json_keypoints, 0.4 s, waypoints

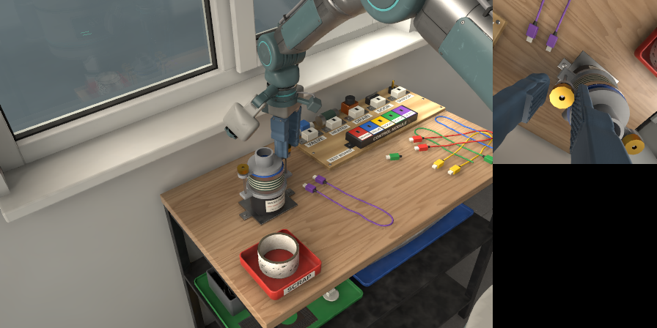R 705 -70 148, -1 3 -100, -35 93 3, 31. Camera 25 460 783, 67 -42 -61, -58 -81 -8
{"arm": {"points": [706.2, -72.7, 268.4, 714.5, -93.3, 147.7, 696.4, -45.7, 149.1]}}

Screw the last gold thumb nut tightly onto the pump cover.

{"arm": {"points": [700.2, -80.8, 268.9, 721.1, -86.3, 148.1, 671.7, -74.0, 149.8]}}
